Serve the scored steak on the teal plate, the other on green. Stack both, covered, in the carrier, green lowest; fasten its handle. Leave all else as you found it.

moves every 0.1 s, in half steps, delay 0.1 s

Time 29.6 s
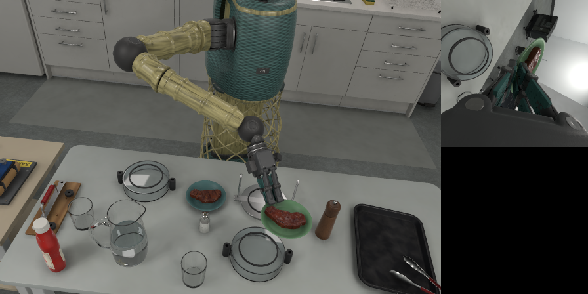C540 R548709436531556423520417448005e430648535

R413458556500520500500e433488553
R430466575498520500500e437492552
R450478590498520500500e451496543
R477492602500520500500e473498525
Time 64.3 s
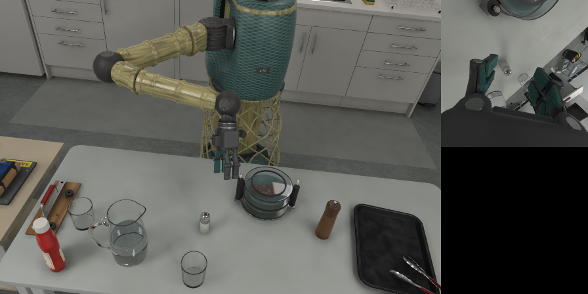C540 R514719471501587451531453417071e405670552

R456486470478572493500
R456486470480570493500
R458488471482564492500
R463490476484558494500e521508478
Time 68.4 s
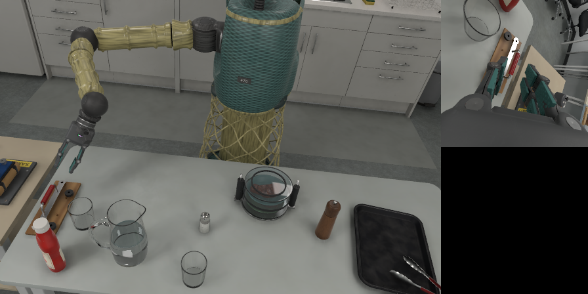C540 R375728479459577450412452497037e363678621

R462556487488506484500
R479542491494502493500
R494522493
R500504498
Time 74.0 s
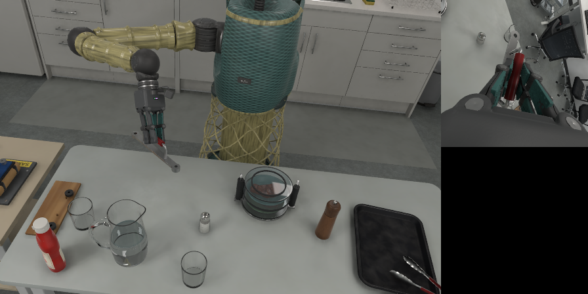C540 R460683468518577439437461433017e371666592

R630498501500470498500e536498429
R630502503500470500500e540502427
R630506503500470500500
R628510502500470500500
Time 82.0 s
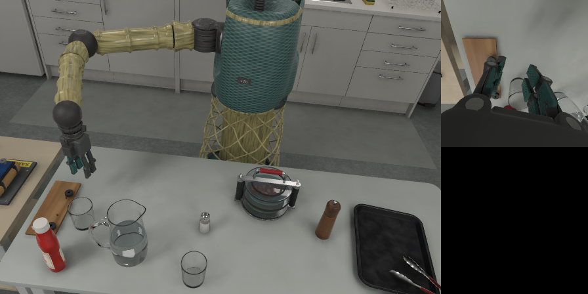C540 R386735482504600498594496467044e367674602

R441560494501494506500
R470552497
R489530498
hold
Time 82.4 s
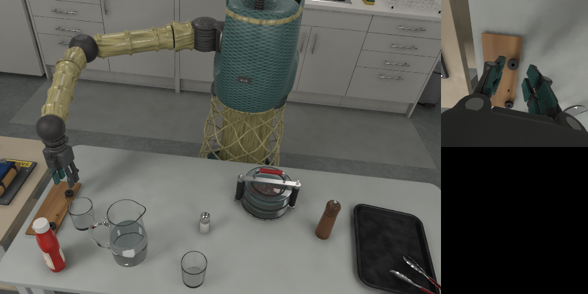C540 R372748481501600500596499473044e368678600

R502500500
hold
hold
hold
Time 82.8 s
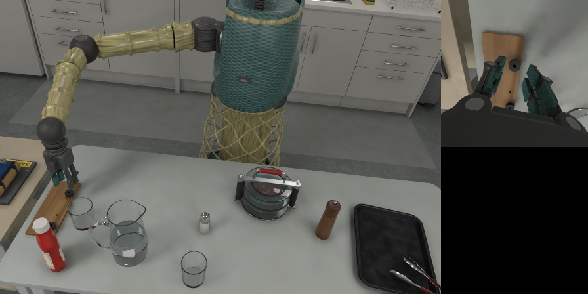C540 R372749481500600500596500473044e368678600

hold
hold
R504498499
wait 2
R500498502
R500508500
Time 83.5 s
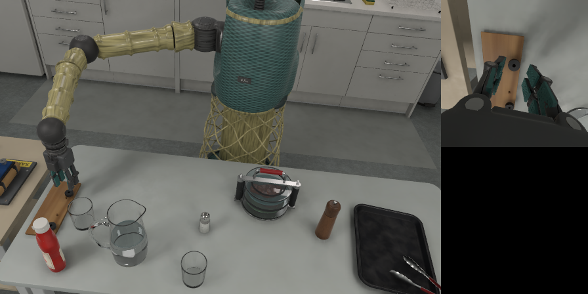C540 R372749481500600500596500473044e368678600

R500522500
R500536500
R500540498
R502538500
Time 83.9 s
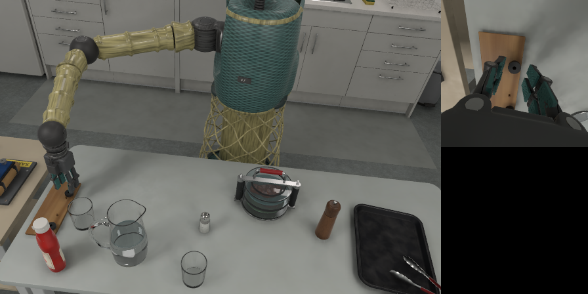C540 R372754481500600500596500473044e368680600

R502532500
R502524500
R502514500
R502506500
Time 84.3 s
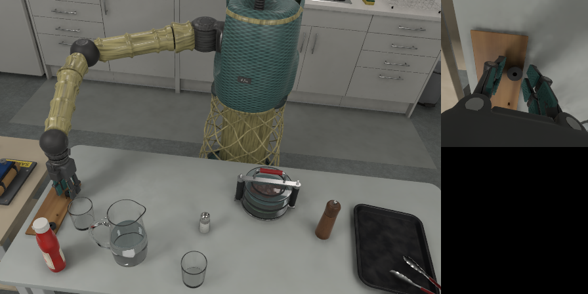C540 R372761481500600500596500473044e368682599

hold
hold
R500498500498500500460
R500498500500500500460
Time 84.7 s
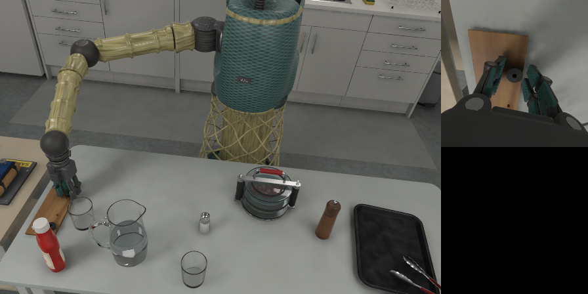C540 R372762481500600500596500473044e369682599

R502498501500500500460
R502498500500500500469
hold
hold
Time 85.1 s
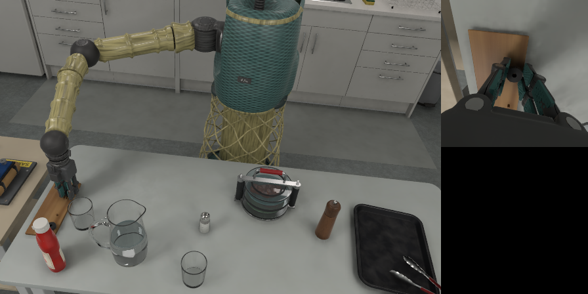C540 R372762481500600500596500473027e368682599

R502490500
R502472500
R502460501
R502458501
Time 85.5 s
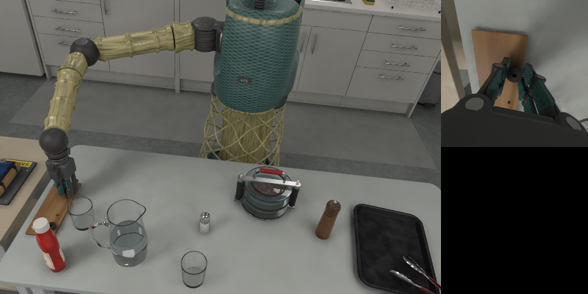C540 R372759481500600500596500473027e368681599

R502470501e499500502
R500486500e499504504
hold
hold
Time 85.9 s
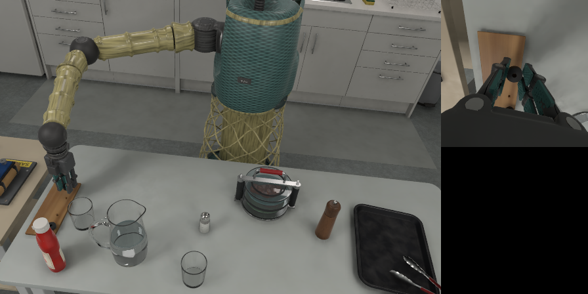C540 R372754481500600500596500473027e368680600

hold
R513472501
R527446502
R554432503500502502500
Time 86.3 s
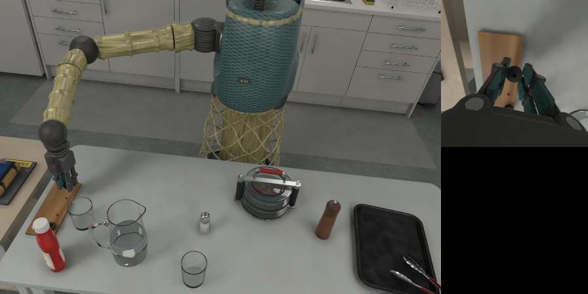C540 R373750481500600500596500473027e368679600

R583432504500504500500
R602438504500508500500
R610446504502510500500e507488480
R616454505502512500500e508492475
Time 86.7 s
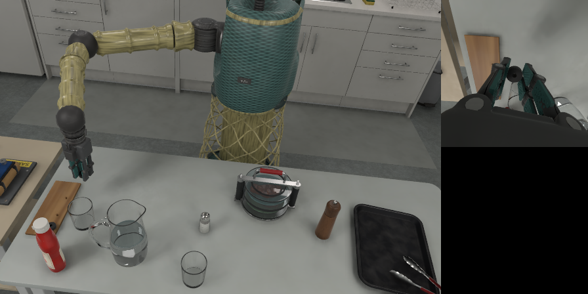C540 R392736482499600499595501468027e368674600

R618458504501514498500e511490470
R620460504500514498500
R619464506500512500500
R621468506502512500500
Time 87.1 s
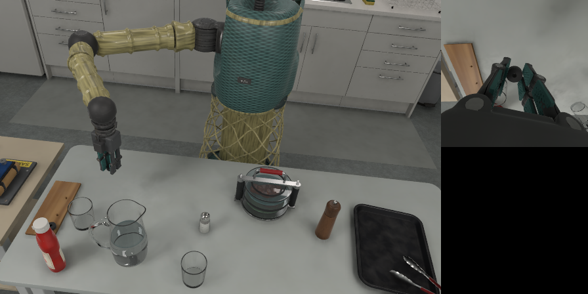C540 R418727482499600499591500459027e370671594

R621468506501514498500e523490451
R623470505500514498500e525494449
R621472506500512498500e529490443
R620472504501512498500e538484435
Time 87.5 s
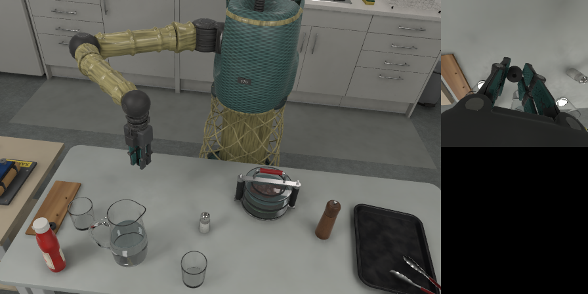C540 R444719483499600499587500450027e375668583

R623476505502514500500e540486435
R620474504500514500500e545486431
R621476506500512500500e549484430
R621480506500512498500e553484431
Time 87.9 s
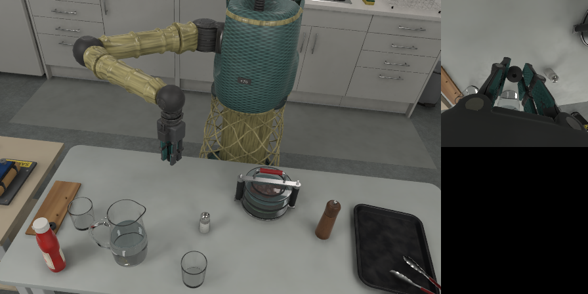C540 R471714484499600500581501441027e383665569

R623480505500512498500e559484430
R621482506500512498500e562486432
R621486506500512498500e571486429
R623492505500512500500e574490431
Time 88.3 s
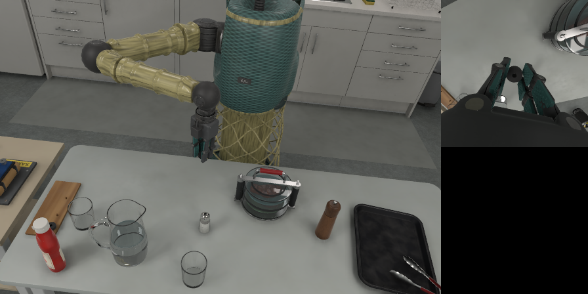C540 R498710485499600500575500434027e396661553

R621498506500512500500e580494431
R614510505500508498500
R602526506500506498500
R567538504
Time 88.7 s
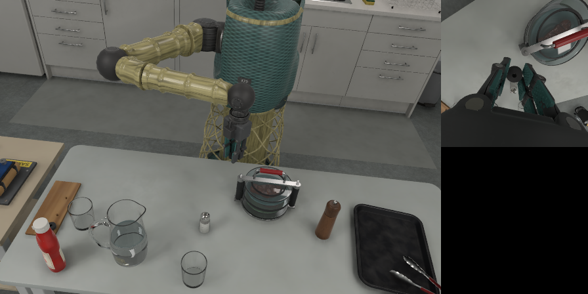C540 R524711486499600500570501429027e414659538

R533542500
R510528500
hold
hold
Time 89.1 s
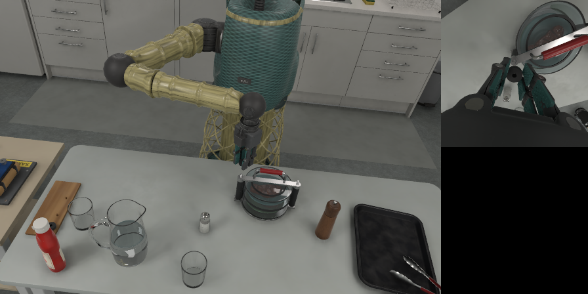C540 R531718486500600500569500428027e421662532

hold
hold
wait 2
R498500500
hold
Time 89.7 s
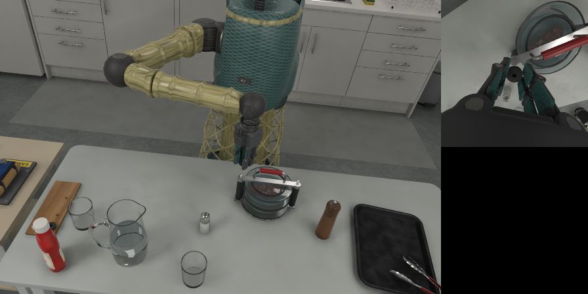C540 R531718486500600500569500428027e420662532

hold
hold
R502520501e501520498
R503540503
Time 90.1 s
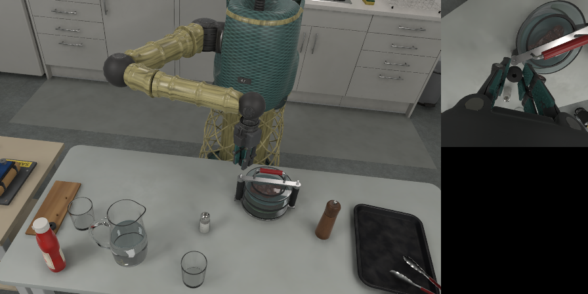C540 R531718486500600500569500428027e420662533

R501546504
R500538502
R500522502
hold
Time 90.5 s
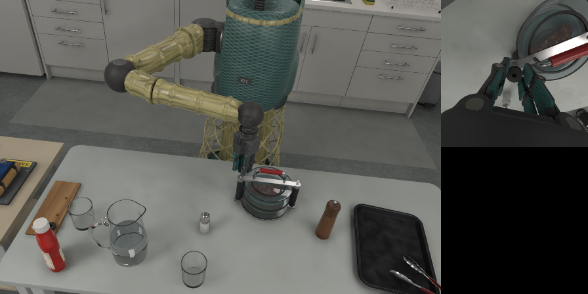C540 R531728487500600500569500428027e420667532

hold
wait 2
R500504500500490500500
R500510500500474500500
R500512500500444500500e500510500
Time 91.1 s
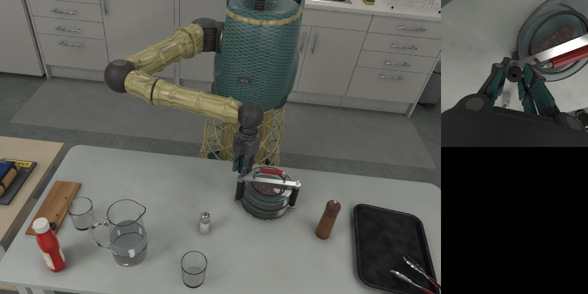C540 R531728487500600500571500430027e420668532

R500510500500418500500e500510500
R500506500500404500500e500510500
R500504500500400502500
R500508500500398502500
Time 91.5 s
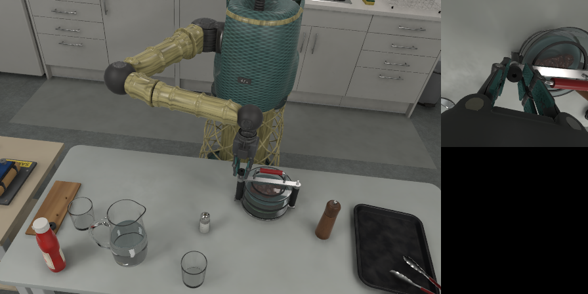C540 R531730487500600500598500479027e420670532

R502506500500398500500e500502500
R500504500500398500500
R500504500500398500500e500504500
R500504500500412500500
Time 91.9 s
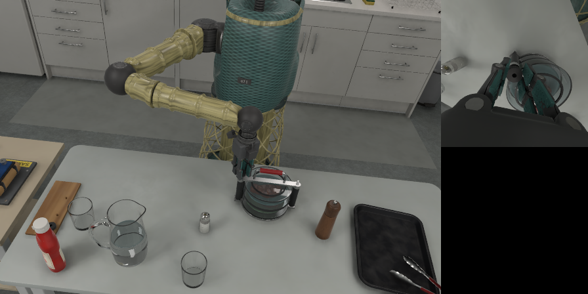C540 R531732487500600500584500554027e420670532

R500512500499450502500
R500514500
hold
R500510500
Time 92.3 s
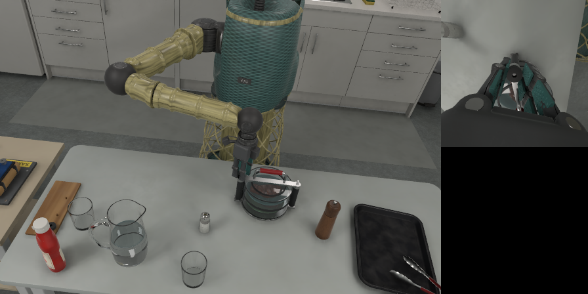C540 R531733487499600500554501584027e420670532

Re498516500
hold
hold
R500506500500544500500
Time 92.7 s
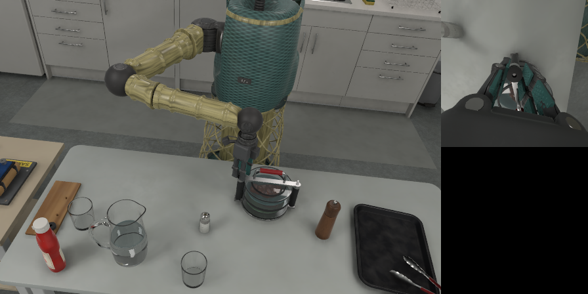C540 R531733487499600499554501584027e420672532

R500504500500588498500
R500504500500600498500e502502500
R500504500500602500500
R500504500500604500500e498506500
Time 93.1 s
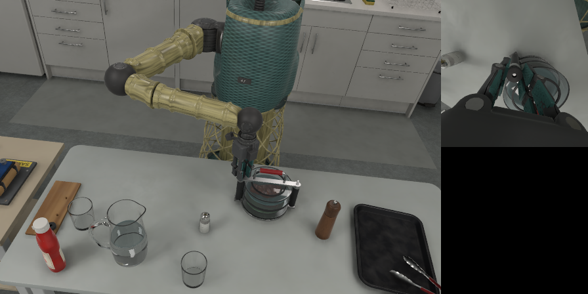C540 R531733487500600499588501547027e420671532

R500504498500604498500
R500504498500604498500
R500504498500604498500e498508500
R500504498500604498500
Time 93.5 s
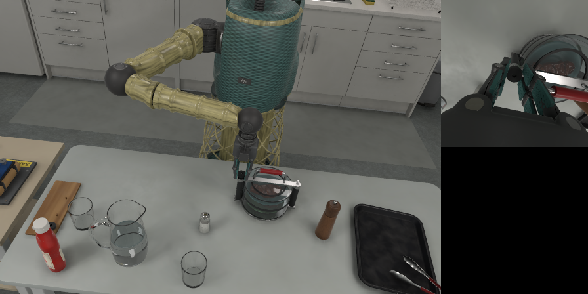C540 R531733487500600500596500471027e420671532

R498504499500604498500
R498504499500602498500e498506500
R498504500500604500500
R498504500500604500500e498506500
